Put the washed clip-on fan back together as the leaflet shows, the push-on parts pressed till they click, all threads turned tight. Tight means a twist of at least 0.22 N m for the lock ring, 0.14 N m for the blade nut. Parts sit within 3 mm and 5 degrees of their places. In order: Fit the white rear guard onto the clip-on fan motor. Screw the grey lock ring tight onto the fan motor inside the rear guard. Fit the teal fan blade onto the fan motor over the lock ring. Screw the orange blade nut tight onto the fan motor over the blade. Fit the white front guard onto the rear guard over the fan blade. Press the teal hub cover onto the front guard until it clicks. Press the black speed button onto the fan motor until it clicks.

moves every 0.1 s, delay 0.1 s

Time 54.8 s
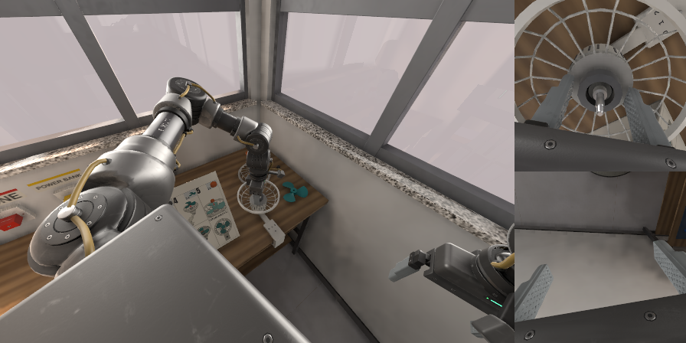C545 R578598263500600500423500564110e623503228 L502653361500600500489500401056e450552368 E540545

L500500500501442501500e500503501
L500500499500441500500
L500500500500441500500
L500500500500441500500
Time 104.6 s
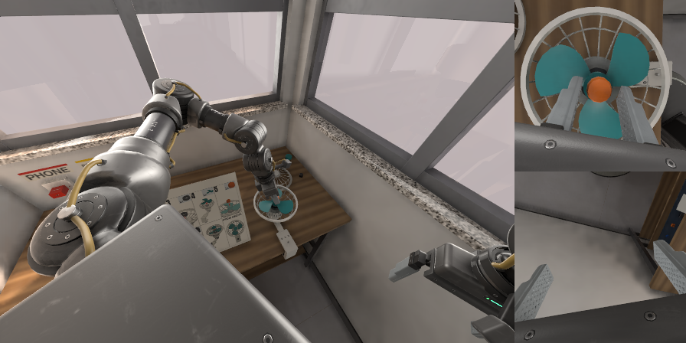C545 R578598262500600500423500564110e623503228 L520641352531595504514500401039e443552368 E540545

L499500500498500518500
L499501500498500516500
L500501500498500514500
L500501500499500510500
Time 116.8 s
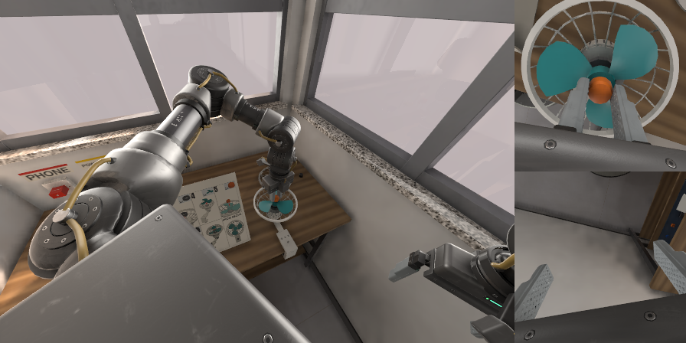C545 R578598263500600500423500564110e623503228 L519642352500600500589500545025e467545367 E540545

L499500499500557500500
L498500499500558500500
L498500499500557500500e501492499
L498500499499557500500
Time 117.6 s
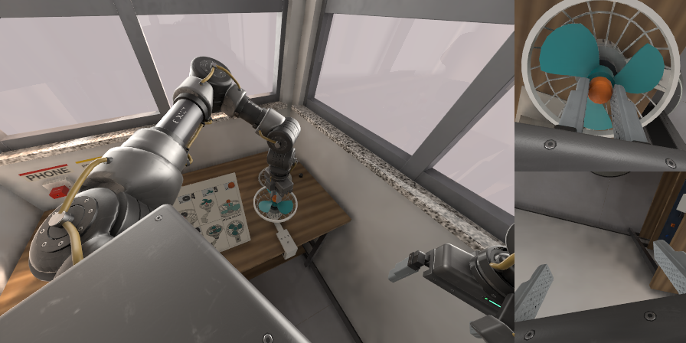C545 R578599263500600500423500564110e623504228 L519643352500600500543500410025e470540366 E540545

L497500500499557500500
L497500500499557500500
L497500500499557500500
L497500500500557500500e499501500
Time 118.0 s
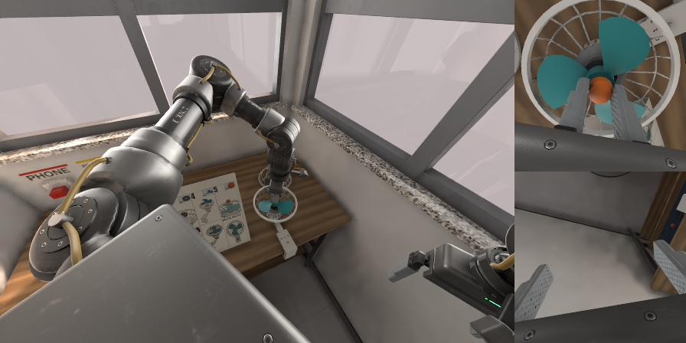C545 R578599263500600500423500564110e623503228 L519643352501600500465500406025e469540366 E540545

L497500501500557501500
L498500501500557501500
L498500501500551501500
L498500501500541501500
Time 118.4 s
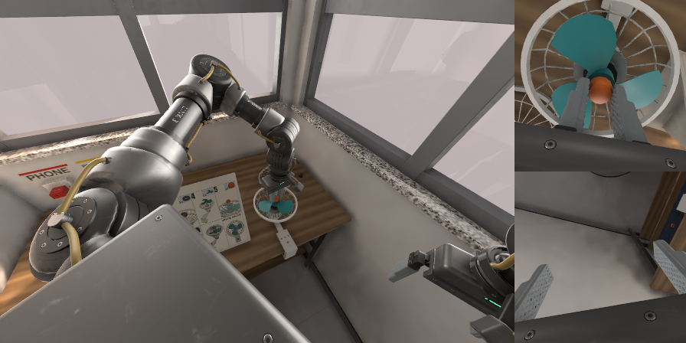C545 R578599263500600500423500564110e623503228 L519643352501600500408501460025e470539366 E540545

L498500501500528501500
L498500501500514501500
hold
hold
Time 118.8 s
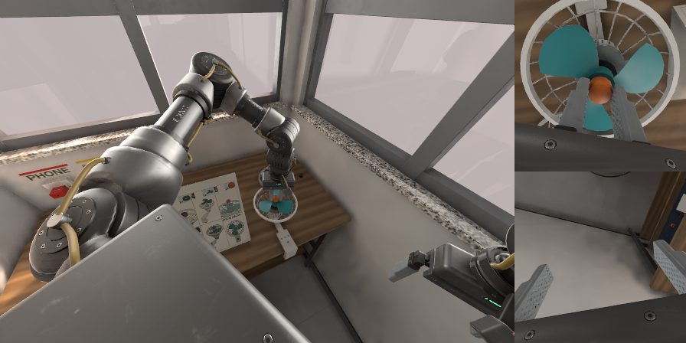C545 R578599263500600500423500564110e623503228 L519643352501600500400501502025e470538366 E540545

L498499501500499501513
hold
hold
L500500500500500500500
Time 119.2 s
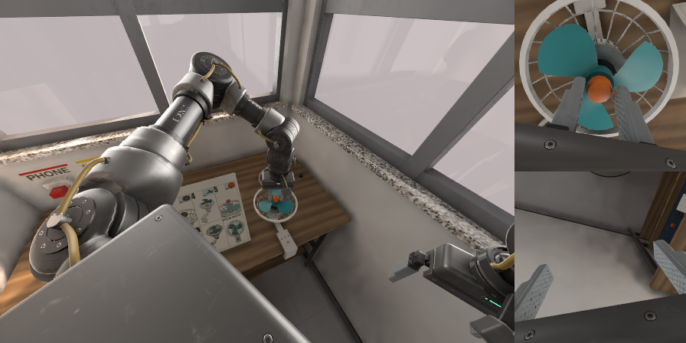C545 R578599263500600500423500564110e623503228 L519643352500600500400500502038e470538365 E540545

L500500500500497500500
L500500499500481500500
L500500499500463500500
L500500500500450500500
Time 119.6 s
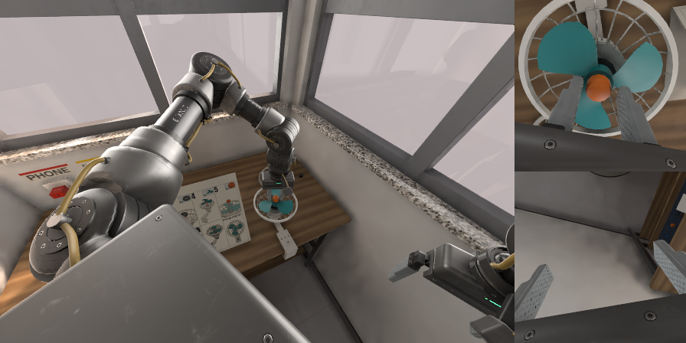C545 R578599263500600500423500564110e623503228 L519643352500600500400500492038e470538366 E540545

L500500500500445500500
L500500500500442500500
L500500500500441500500e498506501
L500500500501441501500
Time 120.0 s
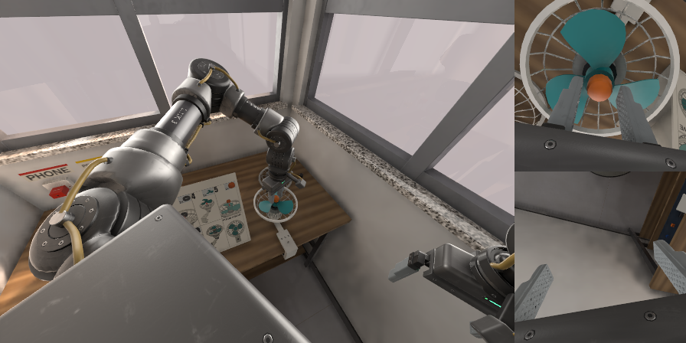C545 R578599262500600500423500564110e623503228 L519643352500600499433500426038e468542366 E540545

L500500500501441501500
L500500499500441500500
L500500499500441500500e498506501
L500500500500442500500
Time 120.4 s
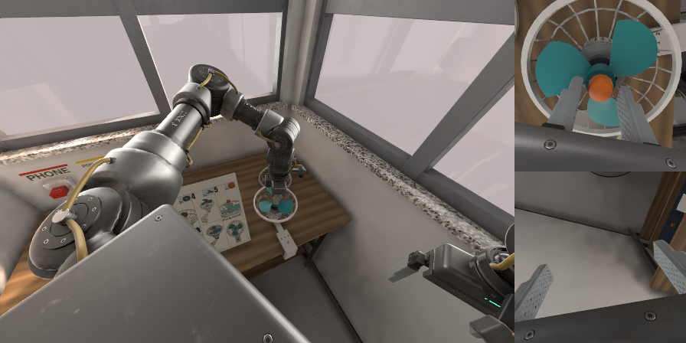C545 R578599263500600500423500564110e623504228 L519643352500600500509500400038e467545367 E540545

L500500500500442500500
L499500500500441500500e499505500
L500500500501441500500
L500500500501442500500
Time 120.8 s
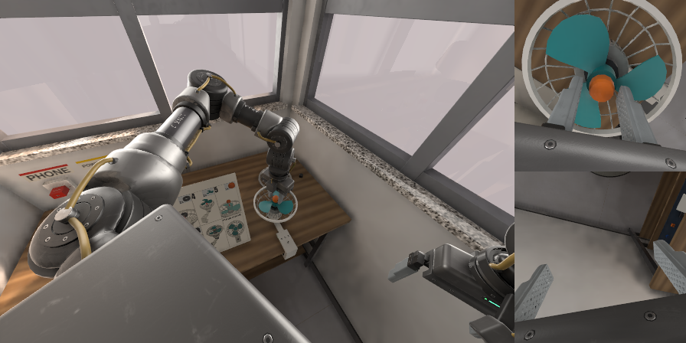C545 R578599263500600500423500564110e623504228 L519643352500600500580500440038e466547367 E540545

L500500499500441500500
L500499499500441500500e500503500
L500500500500441500500
L500500500500442500500e502494499
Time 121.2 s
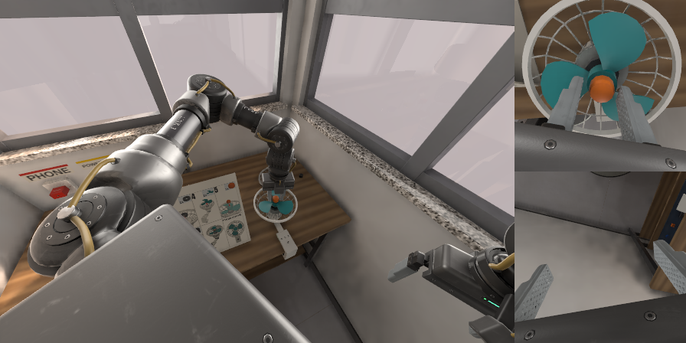C545 R578599262500600500423500564110e623504228 L519643352500600500598500518038e466549368 E540545

L500500500500441500500
L500499500500441501500
L500500499500441500500e498506501
L500500500500441500500e500502500
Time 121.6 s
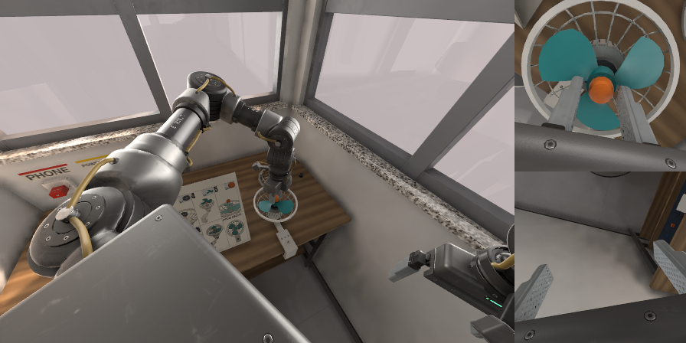C545 R578598263500600500423500564110e623503228 L519642352500600500553500585038e466549368 E540545

L500500500500442500500e503493499
L500500499500445500500
L500499499500453500500
L500500499500471500500
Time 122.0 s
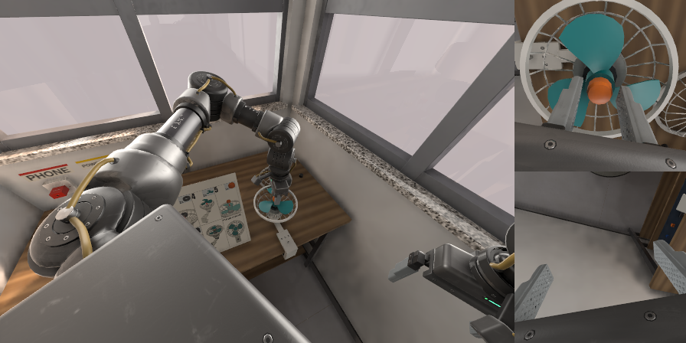C545 R578599263500600500423500564110e623504228 L519643352500600500476500597038e467548367 E540545

L500500501500488500500
hold
hold
L500500499500501500462
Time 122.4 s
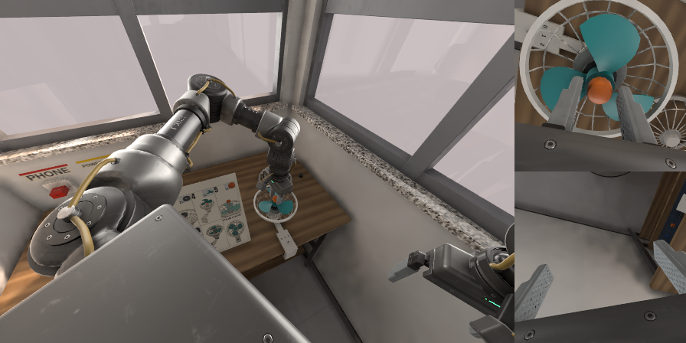C545 R578599262500600500423500564110e623504228 L519643352500600500451500587038e466550367 E540545

hold
L500500500500500500500
hold
hold
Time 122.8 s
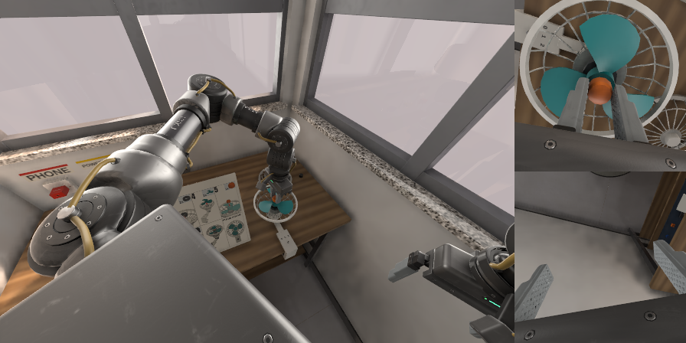C545 R578599263500600500423500564110e623504228 L519643352500600500452500587026e466550368 E540545

hold
L500499500500502500500
L500500500500512500500
L500500500500525500500e503493499
L500500500500540500500
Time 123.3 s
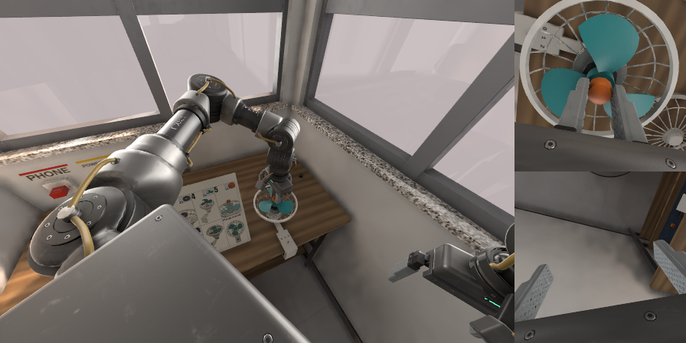C545 R578599263500600500423500564110e623504228 L519643352500600500457500590025e466550368 E540545

L500500499500550500500
L500500499500556500500
L500500499499557500500
L500500499499557500500e502493499
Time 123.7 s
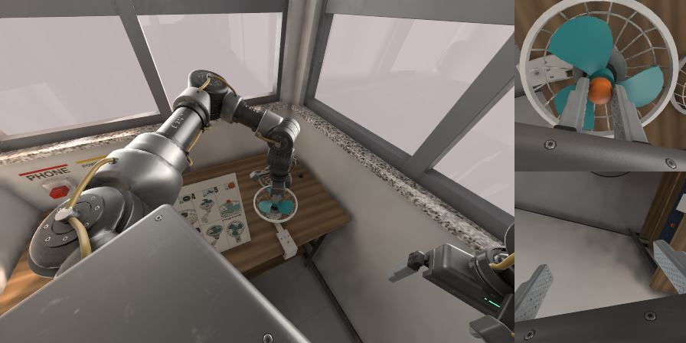C545 R578599262500600500423500564110e623504228 L519643352500600500520500598025e467547367 E540545

L500500498500557500500
L500500498500557500500
L500500498499556500500e502493499
L499500498499557500500
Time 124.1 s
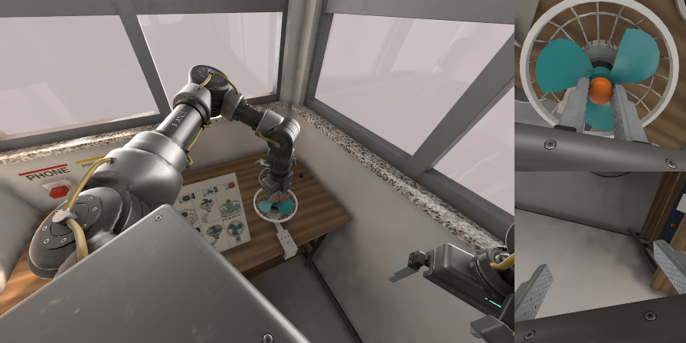C545 R578599262500600500423500564110e623503228 L519643352500600501584500554025e468545367 E540545

L499500497499557500500
L499499497500557501500
L498499497500557501500e504491498
L498499497499557501500
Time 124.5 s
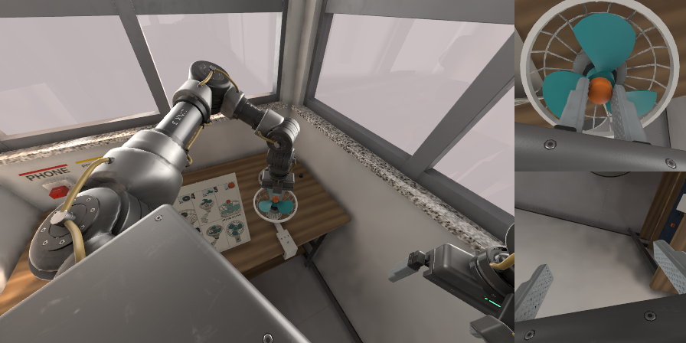C545 R578599262500600500423500564110e623503228 L519643352500600501597500477025e469542366 E540545

L498499497499557501500
L498499498499557501500
L497499498500557501500e501501500
L497499498500557501500
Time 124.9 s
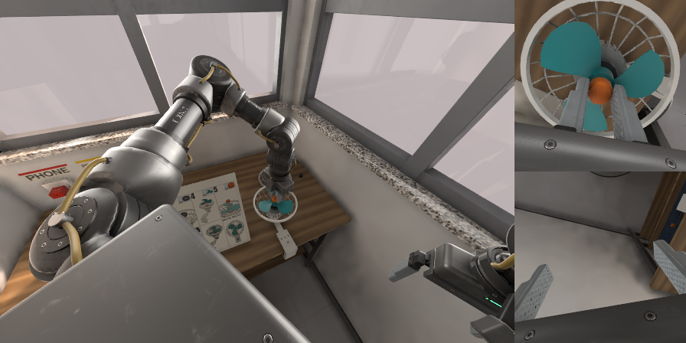C545 R578599262500600500423500564110e623503228 L519643352501600500552500415025e470540366 E540545

L497499498500557501500
L497499499500557501500
L497499499500557501500e498503501
L497499499500557500500
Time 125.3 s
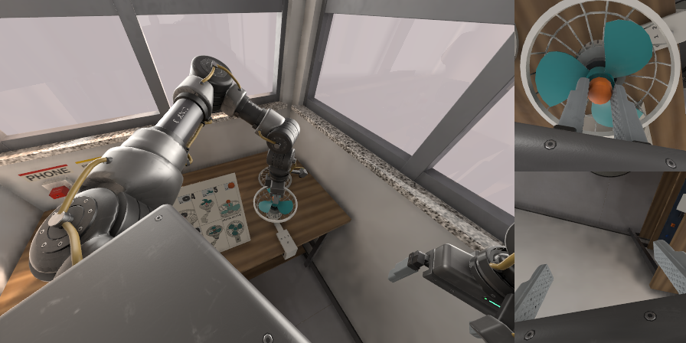C545 R578599262500600500423500564110e623504228 L519643352501600500474500403025e470540366 E540545

L497499500500556500500
L497499500500556500500
L497499500500555500500
L498499500500547500500e503492498
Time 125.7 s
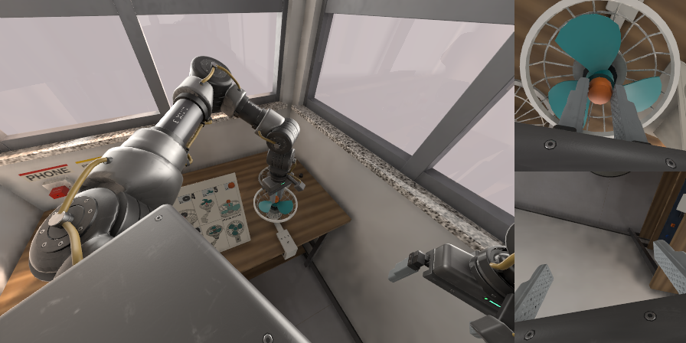C545 R578599263500600500423500564110e623504228 L519643351501600499413500451025e470540366 E540545

L498499501500536500500
L498499501500520500500
hold
L498499501500501500500
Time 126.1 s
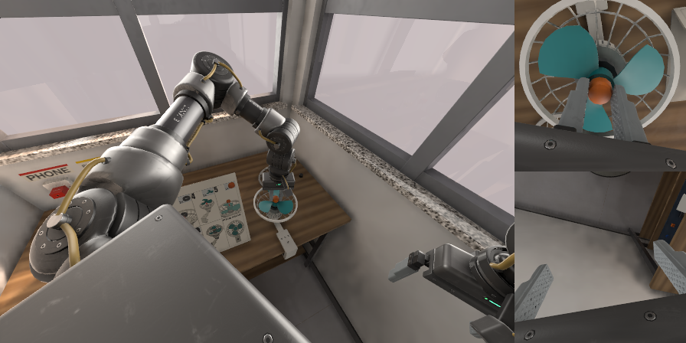C545 R578599263500600500423500564110e623504228 L519643352500600499400500501025e471538365 E540545

hold
hold
L499499501501499500513
hold
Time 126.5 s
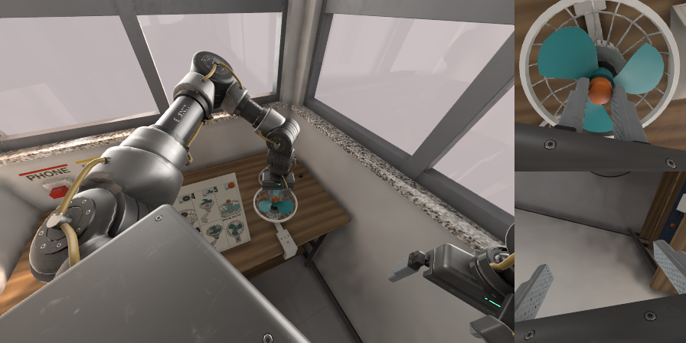C545 R578599263500600500423500564110e623503228 L519643351500600499400500502025e471538365 E540545

hold
L499500500
L500500499500490500500
L500500499500472500500
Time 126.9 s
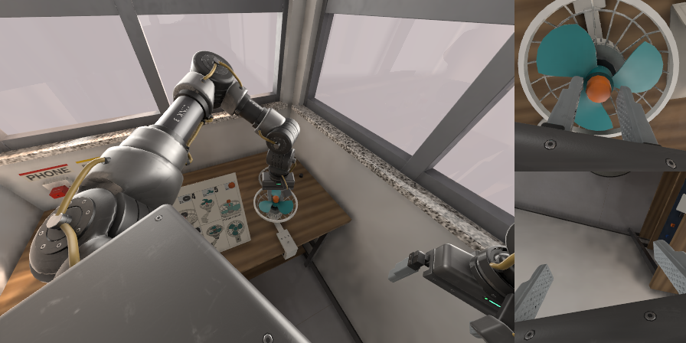C545 R578599263500600500423500564110e623504228 L519643352500600500400500502038e471538365 E540545

L500500500500456500500
L499500500500447500500
L500500500500443500500e498505501
L500500500500441500500
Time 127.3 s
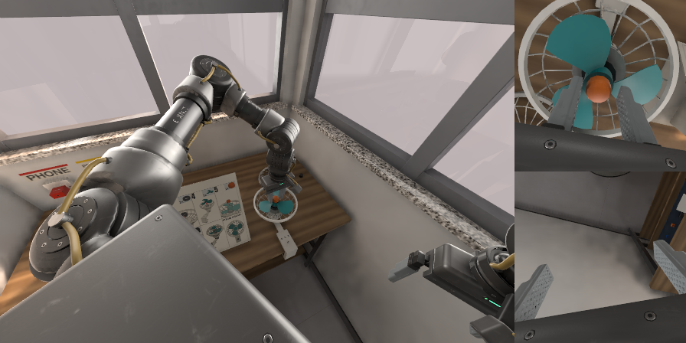C545 R578599263500600500423500564110e623504228 L519643352500600500413500450038e470540366 E540545

L500500500500441500500
L500500500500441500500
L500500500500441500500e498504501
L500500499500441500500
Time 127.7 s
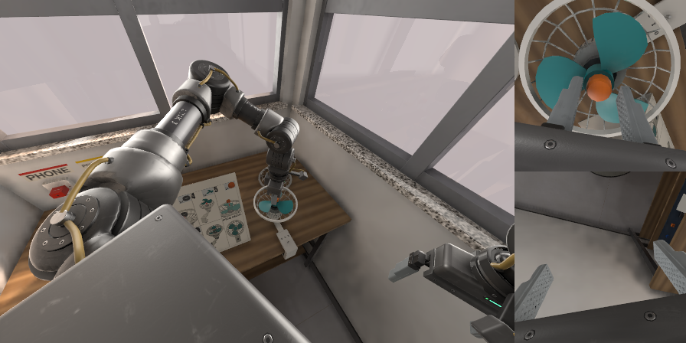C545 R578599263500600500423500564110e623503228 L519643352500600500477500403038e468543367 E540545

L500500499500441501500
L500500499500441501500
L500499500501441500500
L500499500501441500500e498505501
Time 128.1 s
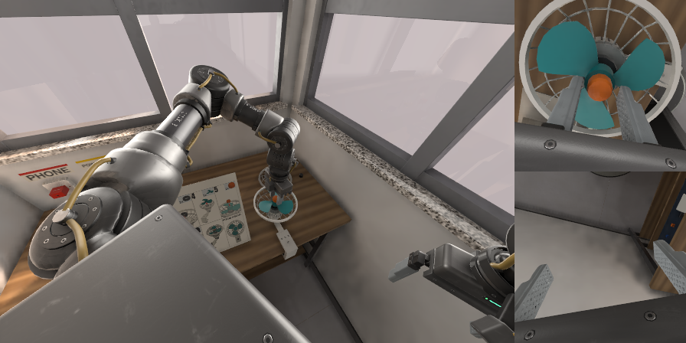C545 R578599263500600500423500564110e623503228 L519643351500600500557500418038e468545367 E540545

L499500500500441500500
L500500500500441500500
L500500500500441500500e499506500
L500500500500441500500
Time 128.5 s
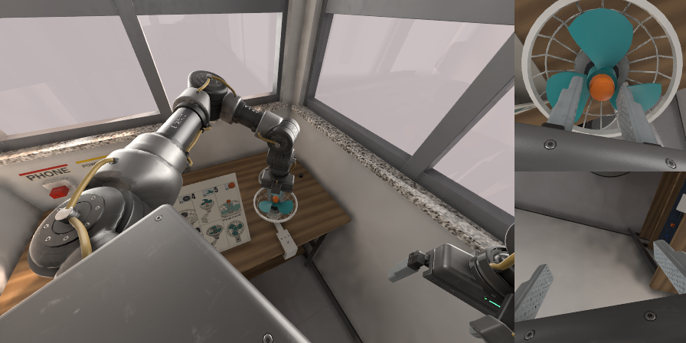C545 R578599263500600500423500564110e623504228 L519643352500600500599500486038e467548367 E540545

L500500499500441500500
L500500499500441500500e500504500
L500500500500441501500e504494499
L500500500500441501500
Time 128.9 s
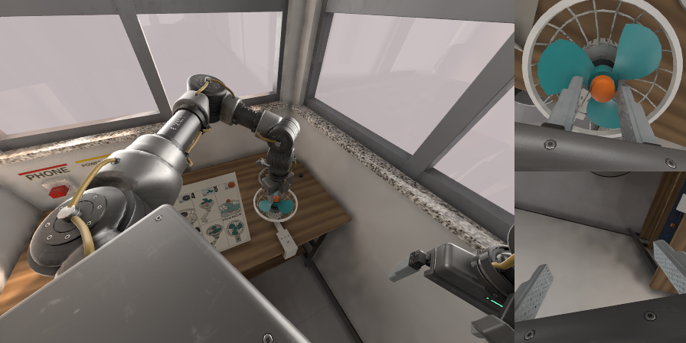C545 R578598263500600500423500564110e623503228 L519643351500600500577500564038e466550368 E540545

L500500500500441500500e502499499
L500500499500441500500
L500499500500443500500e499500500
L499500500500447500500e501497499
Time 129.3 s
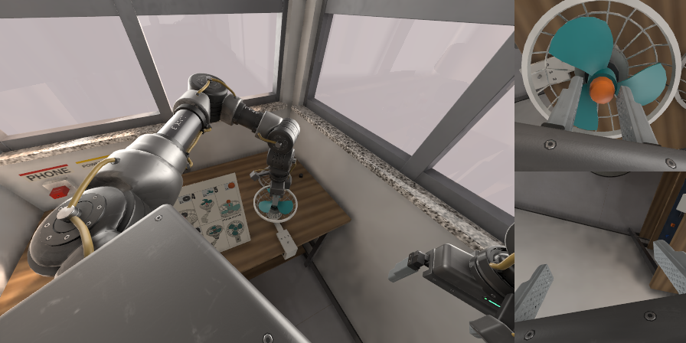C545 R578599263500600500423500564110e623504228 L519644351500600500505500600038e466550368 E540545

L500500500500461500500
L501499499500481500500
hold
hold
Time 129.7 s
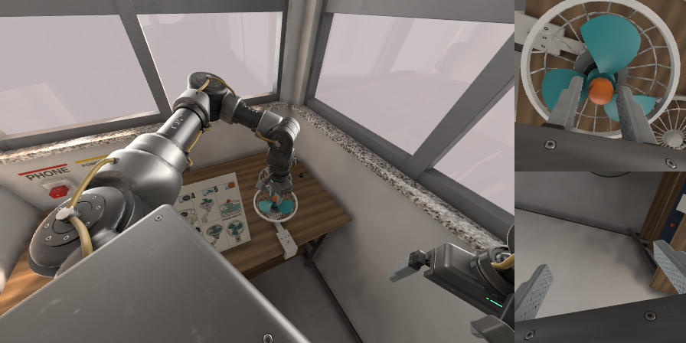C545 R578598263500600500423500564110e623503228 L519643351500600499452500587038e466548368 E540545

L500500500500500500462
hold
L500500500
hold
hold
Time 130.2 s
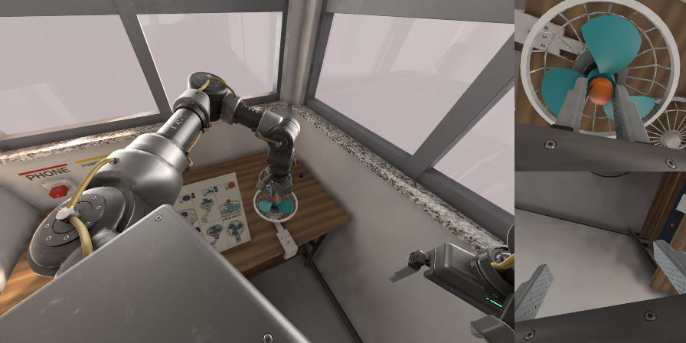C545 R578598262500600500423500564110e623503228 L519643352500600500451500587026e466548367 E540545

hold
L500500499500502500500
L500500499500512500500
L500500499500524500500e503496499
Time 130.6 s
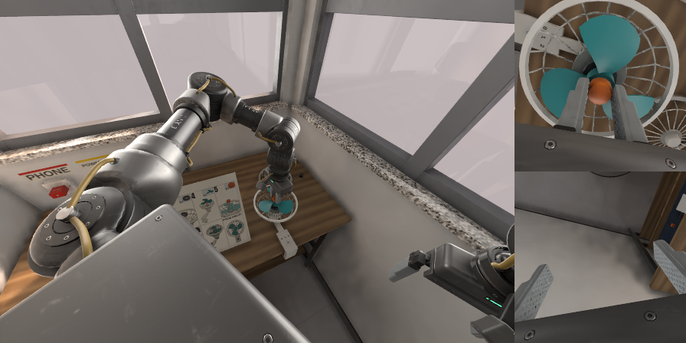C545 R578598262500600500423500564110e623503228 L519643351500600500453500588026e466548367 E540545

L500500499500539500500
L501500498500549500500
L501500498500554500500e503493499
L501500498499554500500
